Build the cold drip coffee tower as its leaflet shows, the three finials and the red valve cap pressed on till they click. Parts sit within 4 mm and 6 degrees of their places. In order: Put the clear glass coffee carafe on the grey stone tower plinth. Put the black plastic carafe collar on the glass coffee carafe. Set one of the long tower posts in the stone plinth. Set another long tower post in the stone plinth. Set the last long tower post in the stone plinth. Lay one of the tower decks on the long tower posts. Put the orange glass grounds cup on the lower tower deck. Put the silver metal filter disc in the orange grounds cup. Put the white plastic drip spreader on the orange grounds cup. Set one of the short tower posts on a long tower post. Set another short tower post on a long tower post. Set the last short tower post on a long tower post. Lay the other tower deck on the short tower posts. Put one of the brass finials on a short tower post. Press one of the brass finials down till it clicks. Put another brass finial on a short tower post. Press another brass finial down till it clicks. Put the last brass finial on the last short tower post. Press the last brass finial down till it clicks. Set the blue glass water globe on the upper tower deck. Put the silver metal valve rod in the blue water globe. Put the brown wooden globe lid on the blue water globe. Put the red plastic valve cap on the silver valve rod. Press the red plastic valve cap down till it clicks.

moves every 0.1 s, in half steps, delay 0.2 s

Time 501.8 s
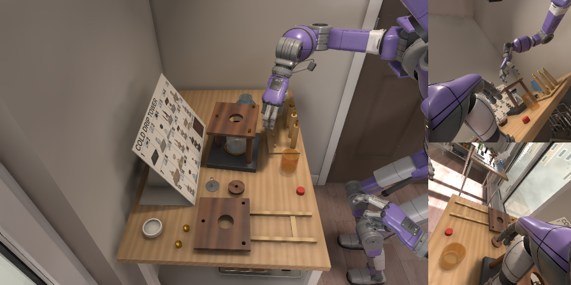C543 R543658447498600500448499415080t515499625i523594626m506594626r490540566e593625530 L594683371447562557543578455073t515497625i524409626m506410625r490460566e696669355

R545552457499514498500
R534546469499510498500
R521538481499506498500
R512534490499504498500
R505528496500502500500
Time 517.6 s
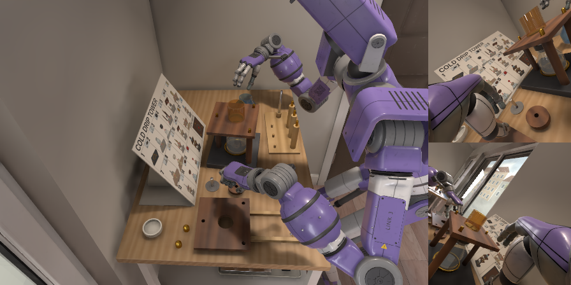C543 R520658505459580456446440441076t515501625i524592626m506592626r490540566e594684513 L502680401481596519573527437025t515475624i524434625m506434625r490460566e575674328

L448494562482498482500r500500501
L462500547486498488500
L475510528492498494500
L488518514497500497500
L497524505
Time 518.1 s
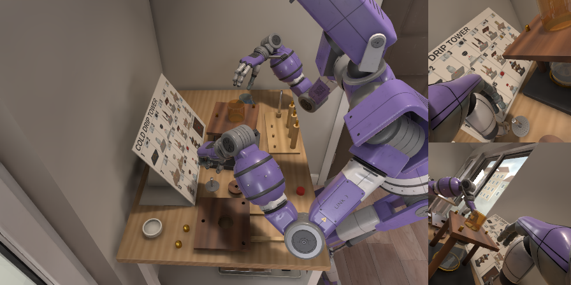C543 R519658505459580456446440441076t515501625i524592626m506592626r490540566e594684513 L488679417499600501577502436024t515473624i524434625m506434625r490460566e544671350

L500516500
hold
hold
L500516500
L498534501
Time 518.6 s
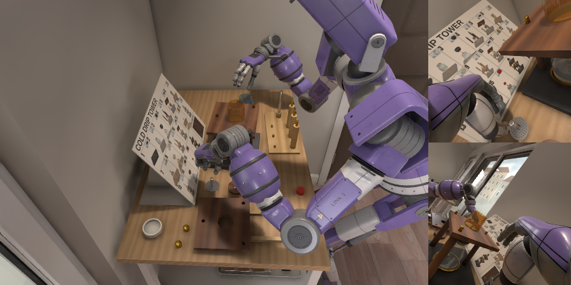C543 R520658505459580456446440441076t515501625i524592626m506592626r490540566e594684513 L486683419500600500577500436024t515473624i524434625m506434625r490460566e544672352

L498544501
L500544500502498501500
L500538500
L502528499500500500500
L500514500
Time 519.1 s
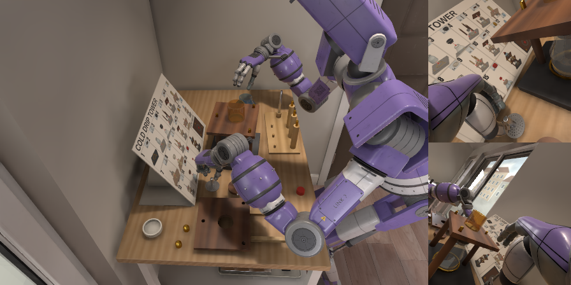C543 R520658505459580456446440441076t515501625i524592626m506592626r490540566e594684513 L486692419500600500578500437024t515473624i524434625m506434625r490460566e548675351

L500504500
hold
hold
Lt500495500i500505500m500505500
hold
Lt500495500i500505500m500505500
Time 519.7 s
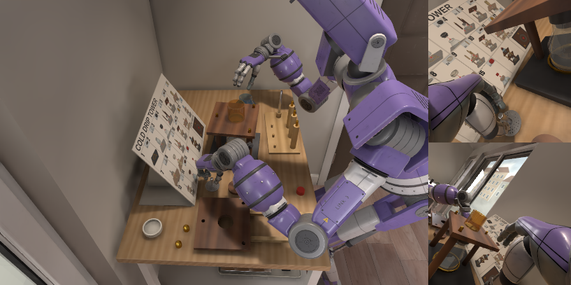C543 R520658505459580456446440441076t515501625i524592626m506592626r490540566e594684513 L486696419500600500578500437024t515473624i524434625m506434625r490460566e550676351

Lt500496500i500505500m500505500
Lt500496500i500505500m500505500
Lt500496500i500505500m500505500
Lt500496500i500506500m500505500
Lt500501500i500506500m500501500
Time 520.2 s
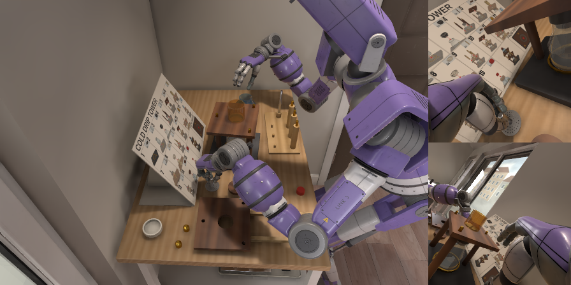C543 R520658505459580456446440441076t515501625i524592626m506592626r490540566e594684513 L486696419500600500578500437008t515465624i524442626m506443625r490460566e550676351

Lt500498499i499501499m500501499
Lt500496499i499501499m500502499r500500498
L500492500i499499499
L498474501r500500497
L498454501i500501499
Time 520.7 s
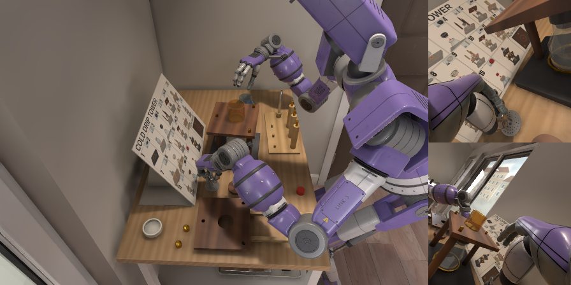C543 R520658505459580456446440441076t515501625i524592626m506592626r490540566e594684513 L486696419500600500578500437006t515465624i524445626m506444625r490460566e550676351

L500438500
L503422503
L504408507
L508404512500502500500
L513404521500506500500
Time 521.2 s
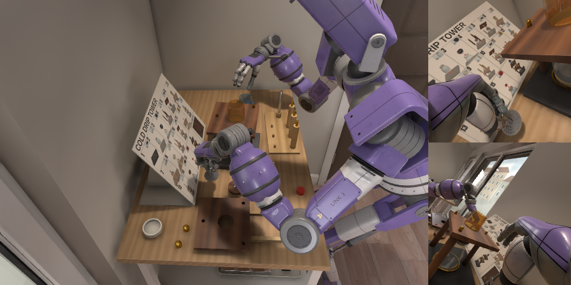C543 R520658505459580456446440441076t515501625i524592626m506592626r490540566e594684513 L486679420500600501578501437005t515465625i524444625m507444626r490460563e543671353

L517410530500508500500
L520412540500508500500e446436523
L525412547500508500500e442412507
L528414550499510498500e445402504
L531422553499512498500e453402510
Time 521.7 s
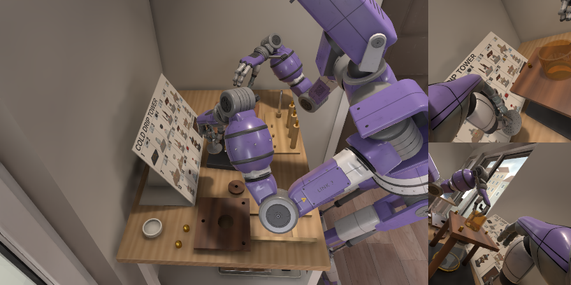C543 R520658505459580456446440441076t515501625i524592626m506592626r490540566e594684513 L490656426499600501574501433005t515465625i524444625m507444626r490460563e530659359

L534428557502512499500e462404518
L536440564502512499500e471418528
L540456571502514499500e478434544
L542470575500516500500e484456557
L542480575500516500500e488460552
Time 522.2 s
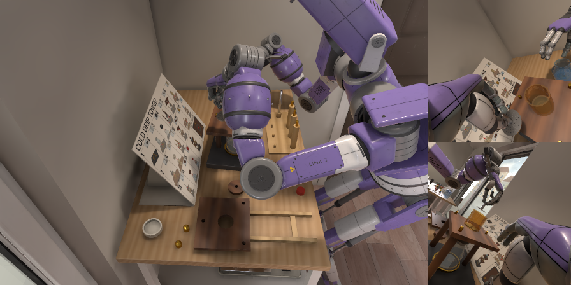C543 R520658505459580456446440441076t515501625i524592626m506592626r490540566e594684513 L500634444499600500566501425005t515465625i524444625m507444626r490460563e518633364

L536492562502514499500e493460533
L526502544502510499500e496466516
L514514525e499484504
L505522511e501504496
L501522502
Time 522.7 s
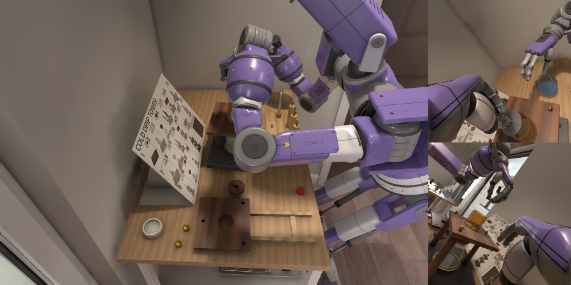C543 R520658505459580456446440441076t515501625i524592626m506592626r490540566e594684513 L509632460500600500556500417005t515464625i524444625m507444626r490460563e515621375

L500512500
hold
hold
L501506498499502502500
L503512497498502507500
L501516498
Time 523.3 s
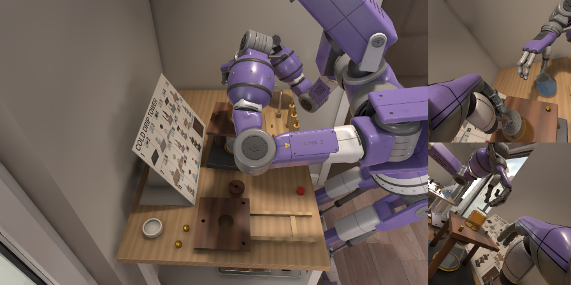C543 R520658505459580456446440441076t515501625i524592626m506592626r490540566e594684513 L510635461500600501556501417005t515465625i524444625m507444626r490460563e515622374

L500516500
L500516500
L500514500
L500516500501500502500
L501518498502500501500
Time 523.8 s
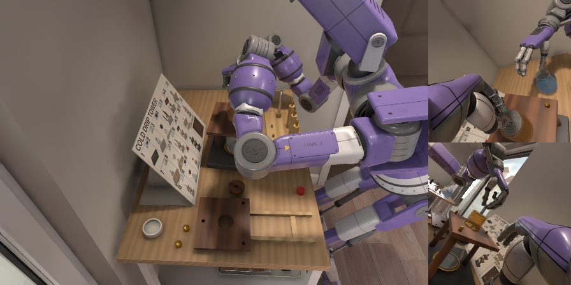C543 R520658505459580456446440441076t515501625i524592626m506592626r490540566e594684513 L510639461497600500555501417005t515465625i524444625m507444626r490460563e515624373

L501518498502500501500
L502518499503500503500
L502520499
L501520498502500501500
L499518498504500501500
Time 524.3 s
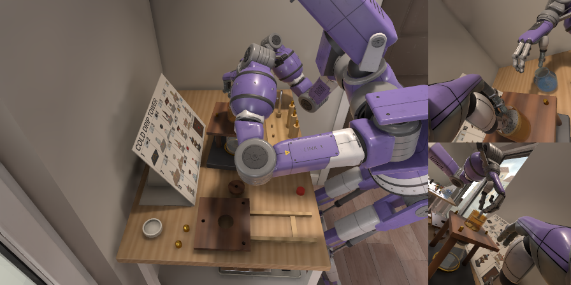C543 R520658505459580456446440441076t515501625i524592626m506592626r490540566e594684513 L510644461495600501555504417005t515464625i524444625m507444626r490460563e516628371

L501516498502500501500
L502508499
hold
hold
hold
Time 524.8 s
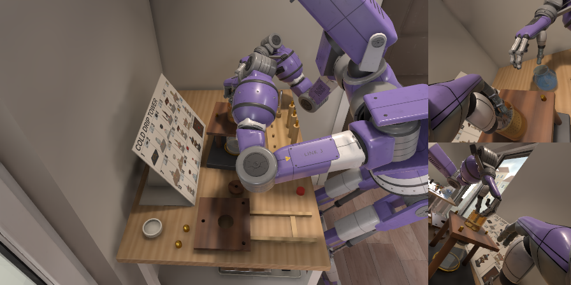C543 R520658505459580456446440441076t515501625i524592626m506592626r490540566e594684513 L510648460494600503555506417005t515465625i524444625m507444626r490460563e517632369

Lt500498499i500501500m500501499
L500498500t501500500i500501500m500501500
Lt500501500i500499500m500499500
L500494500t500502500i500498500m500498500
L500484500t500502500i500497500m500497500
L500474500t500503500i500497500m500497500
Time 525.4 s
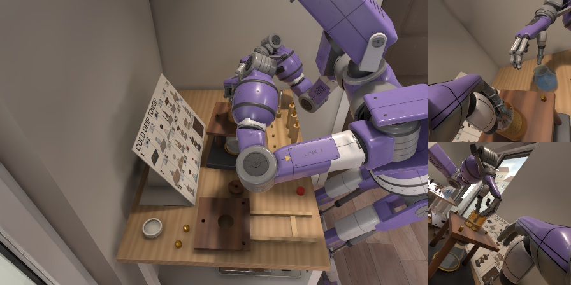C543 R520658505459580456446440441076t515501625i524592626m506592626r490540566e594684513 L510648460494600503555506417007t515465625i524444625m507444626r490460563e517631370

L500470500500502500500t500501500i500497500m500496500r500500501
L502474499m500498500r500500502
L502486499m500499499r500500503
L500494500
hold
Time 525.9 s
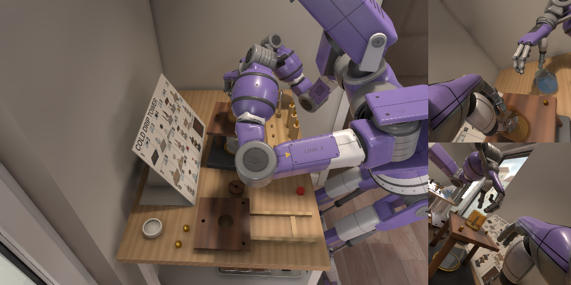C543 R520658505459580456446440441076t515501625i524592626m506592626r490540566e594684513 L511642460494600503555506416014t515468625i524440625m507439626r490460564e516628371

hold
L488498487500496500500t500502500i499497500m500497500
L474496470500492500500t500508499i499491500m500492500
L461496453499488498500t500513499i500486500m500487500
L452494444499484498500t500517500i500483500m500484500
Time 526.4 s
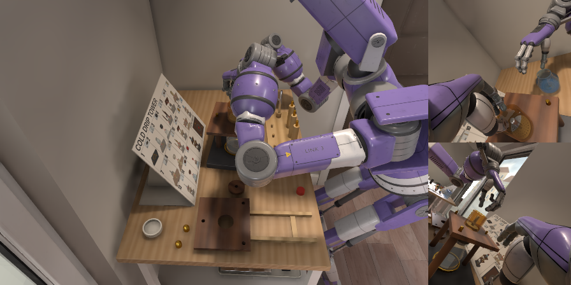C543 R520658505459580456446440441076t515501625i524592626m506592626r490540566e594684513 L510641459494600503556506417014t515468625i524439625m507438625r490460566e516627370

L440492433499480498500t500518500i500483500m500483500
L433492422499478498500t500518500i500483500m500483500e513492440
L430490419499478498500e515490439
L430490419499476498500
L428490420499476498500
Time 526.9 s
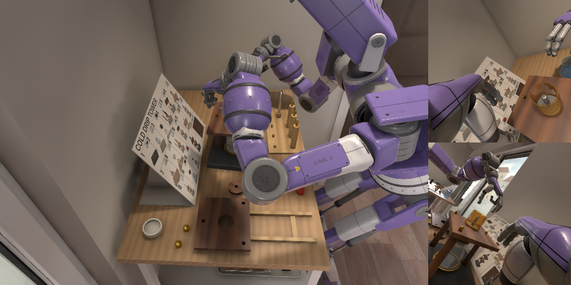C543 R520658505459580456446440441076t515501625i524592626m506592626r490540566e594684513 L493639440495600502570505428066t515494624i524412625m507413625r490460566e518627356

L430492419499476498500
L430492419499476498500
L430490421500478500500
L430490421498478501500
L430492421498476499500
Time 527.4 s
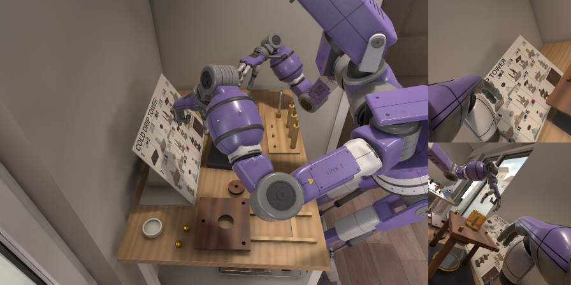C543 R520658505459580456446440441076t515501625i524592626m506592626r490540566e594684513 L474637418497600502584503446074t515498624i524409625m507409625r490460566e522625345

L431490423499476498500
L430490421500476500500e505480488
L430492419500476500500
L435496424499478498500
L440508434498480499500
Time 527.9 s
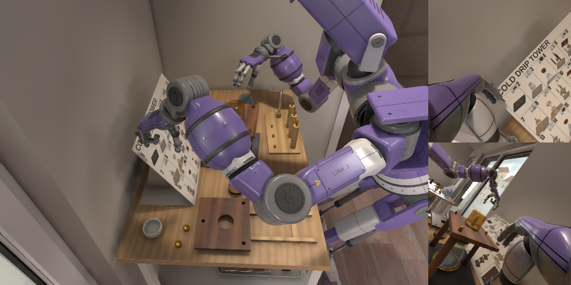C543 R520658505459580456446440441076t515501625i524592626m506592626r490540566e594684513 L454634395499600501594501466074t515498624i524409625m507409625r490460566e524622340

L450522444498484501500
L461542455498486501500
L472560469500490500500
L482580482
L491594492499498502500
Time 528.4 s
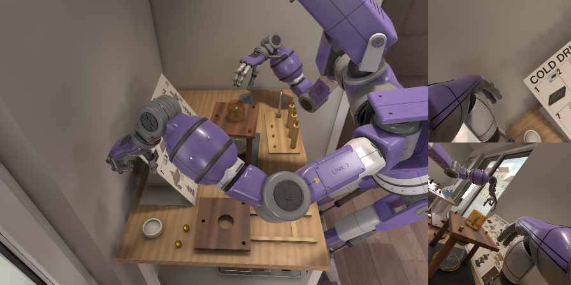C543 R520658505459580456446440441076t515501625i524592626m506592626r490540566e594684513 L441640380501600500598499482074t515498624i524409625m507409625r490460566e524621341

L497606497e516546485
L500606500
L502604499
L500604500
L500590500
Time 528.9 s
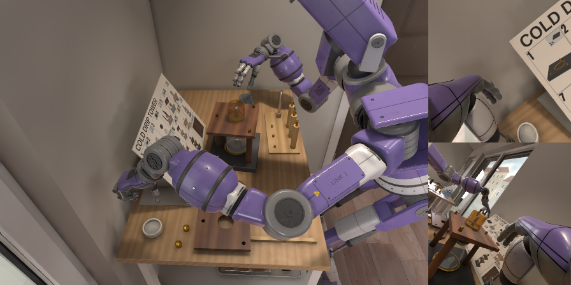C543 R520658505459580456446440441076t515501625i524592626m506592626r490540566e594684513 L439664378500600500599500483074t515498624i524409625m507409625r490460566e527632338

L501574502
L500554500
L500538500
L500520500
L500506500
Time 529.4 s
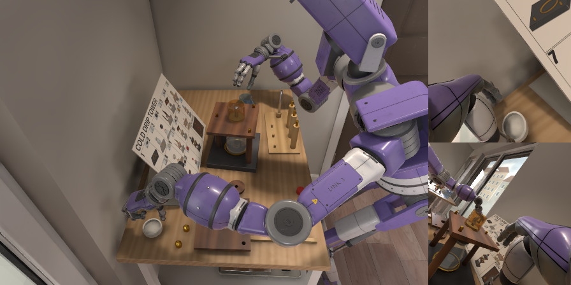C543 R520658505459580456446440441076t515501625i524592626m506592626r490540566e594684513 L439688378500600500599500483074t515498624i524409625m507409625r490460566e530642340

hold
hold
L502516499
L502532499502498499500
L502542499
L502544499
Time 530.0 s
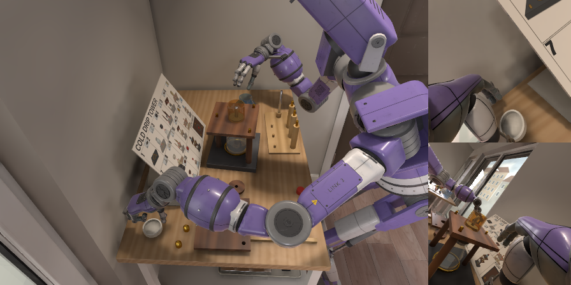C543 R520658505459580456446440441076t515501625i524592626m506592626r490540566e594684513 L439691378500600500599500483074t515498624i524409625m507409625r490460566e530644340

L502538499
L502528499e501504502
L500512500
L499504498500498500500
hold
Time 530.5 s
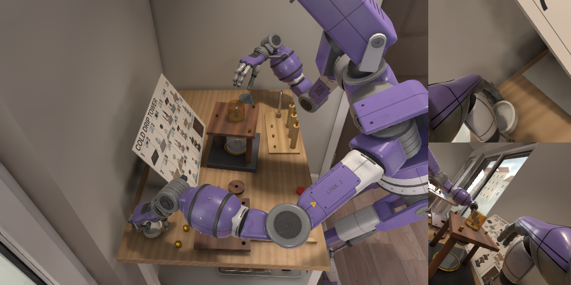C543 R520658505459580456446440441076t515501625i524592626m506592626r490540566e594684513 L440701378500600501599500484074t515498624i524409625m507409625r490460566e531648341

hold
Lt500495500i500503500m500503500
Lt500493500i500505500m500505500
Lt500493500i500505500m500505500
Lt500494500i500505500m500505500
Lt500495500i500505500m500505500
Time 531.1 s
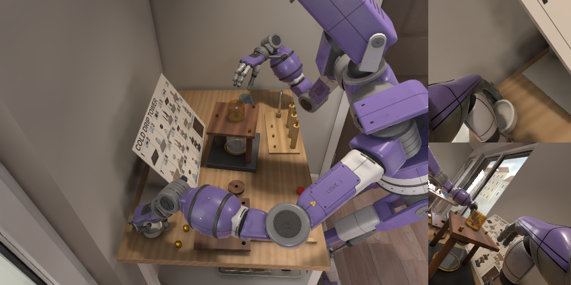C543 R520658505459580456446440441076t515501625i524592626m506592626r490540566e594684513 L440702377500600501599500485067t515494624i524412625m507412625r490460566e531648341

Lt500495500i500505500m500505500
Lt500496500i500505500m500505500
Lt499500500i500501500m499500500
Lt500495500i500501500m500501500r500500499
Lt500493500i500502500m500502500r500500497
L500496500
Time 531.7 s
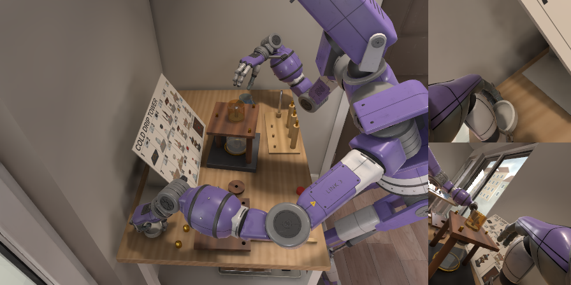C543 R520658505459580456446440441076t515501625i524592626m506592626r490540566e594684513 L440702377500600501599500485056t515489624i524418625m506418625r490460566e531648341

L500482500m500504500r500500497
L500464500i499503500m500504499r500500497
L500442500
L500426500r500499498
L500410500
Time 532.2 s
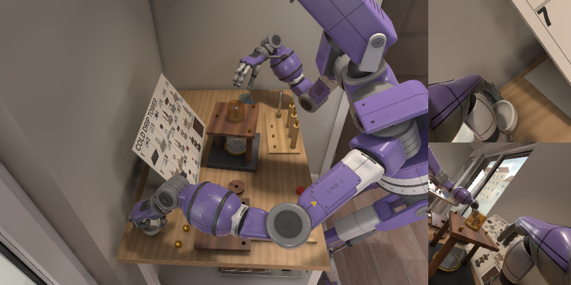C543 R520658505459580456446440441076t515501625i524592626m506592626r490540566e594684513 L440696377500600501599500485055t515488624i524418625m506418625r490460561e531646340

L500400500
L500394500
L500394500e485450498
L500398500e485448500
L502396501
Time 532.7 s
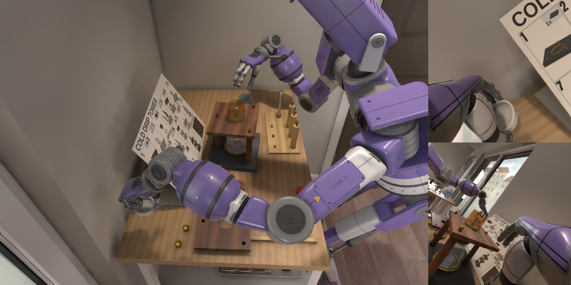C543 R520658505459580456446440441076t515501625i524592626m506592626r490540566e594684513 L440670377500600501599500485055t515488624i523418625m506418625r490459560e529637338

L511406509499504498500
L521412515499506498500
L534424523500510500500
L547434532500514500500
L560442540500516500500
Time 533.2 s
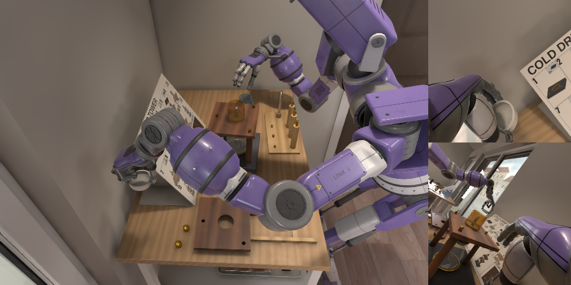C543 R520658505459580456446440441076t515501625i524592626m506592626r490540566e594684513 L443644380500600500598500481055t515488624i523418625m506418625r490459560e526625339

L569452548502520499500e505482488
L577458554501522498500
L581460553499524498500
L579460555500524500500
L580460557501524498500
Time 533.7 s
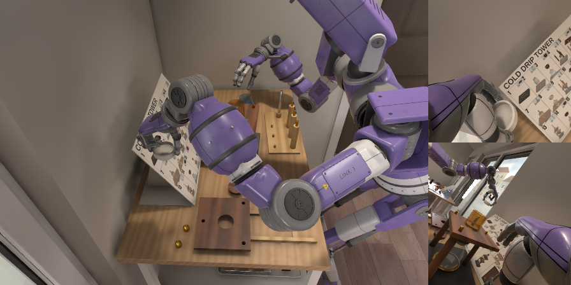C543 R520658505459580456446440441076t515501625i524592626m506592626r490540566e594684513 L461630392500600500593500464055t515488624i523418625m506418625r490459560e527620336

L578464558501524498500
L574466559499524498500
L570474565499524498500
L565480568502526499500e484484530
L560488574502528499500e482486537
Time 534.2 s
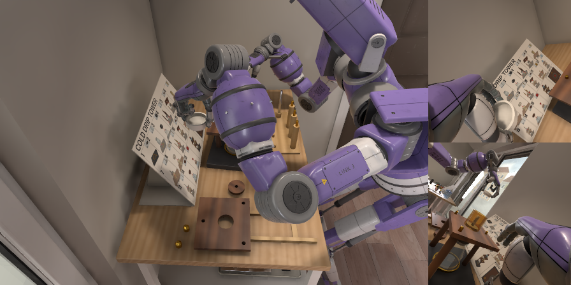C543 R520658505459580456446440441076t515501625i524592626m506592626r490540566e594684513 L483619408500600500583500444055t515488624i523418625m506418625r490459560e525617338

L555496577499528498500e479494542
L548504582499530498500
L543510585502530499500
L538516591502532499500
L534522592500532500500
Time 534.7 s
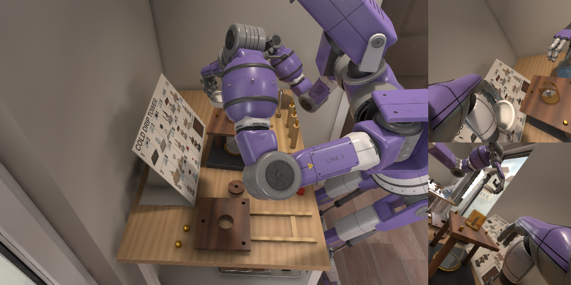C543 R520658505459580456446440441076t515501625i524592626m506592626r490540566e594684513 L498618429500600500565500424055t515488624i523418625m506418625r490459560e520614349

L533528595500530500500
L530532591502530499500
L524542574502526499500
L519554557500518500500
L511558536501512502500
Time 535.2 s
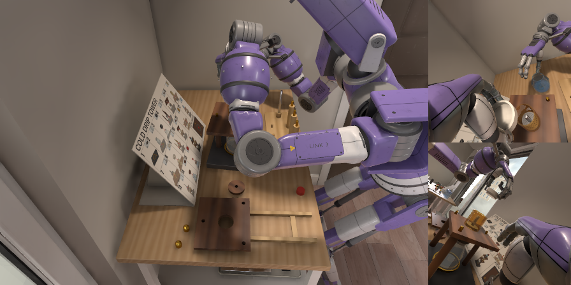C543 R520658505459580456446440441076t515501625i524592626m506592626r490540566e594684513 L507625454501600500540500408055t515488624i523418625m506418625r490459560e515617368

L506556519
L504548507502502499500
L502536501
L500518500
hold
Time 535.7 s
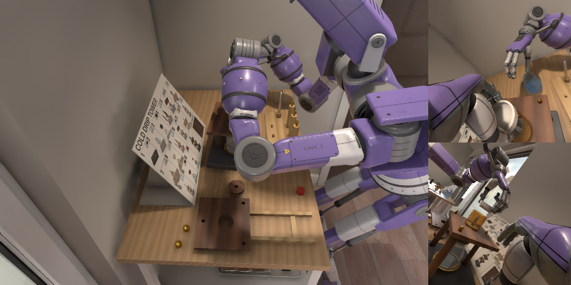C543 R520658505459580456446440441076t515501625i524592626m506592626r490540566e594684513 L509640461500600500533500405055t515488624i523418625m506418625r490459560e515626373

L500500500
hold
L500502500
L501508498501502498500
L501514496
L501516498501500498500
L500516500e502504491
